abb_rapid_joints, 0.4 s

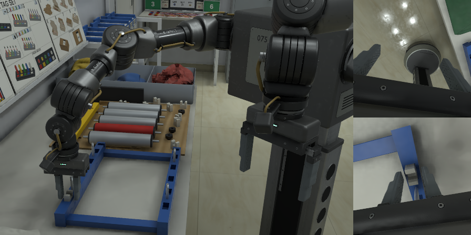R joints 90 16 -122 50 -63 20 -92, 666 -270 55, 2 1 -100, 67 -75 0, 34. L joints 130 27 -129 90 -72 35 147, 564 288 333, 0 0 -100, 0 -100 0, 110. Torso joints 754. Base. Camera 1097 598 691, -64 -66 -39, -73 68 3
T_ROB_R: MoveAbsJ [89.8,15.7,-122.1,50.3,-62.5,19.6,-92.0], vmax, fine, tool0;
T_ROB_R: g_MoveTo 34.2;
T_ROB_L: MoveAbsJ [129.9,26.9,-129.1,90.1,-71.5,34.9,146.7], vmax, fine, tool0;
T_ROB_L: g_MoveTo 110.0;
Set_torso [753.9];
Set_base [0.0,0.0,0.0];

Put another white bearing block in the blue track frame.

T_ROB_R: MoveAbsJ [97.5,24.7,-117.5,67.2,-68.1,15.7,-86.2], vmax, fine, tool0;
T_ROB_L: MoveAbsJ [129.9,26.9,-129.1,90.3,-71.5,34.8,146.8], vmax, fine, tool0;
Set_base [-0.1,0.0,0.0];
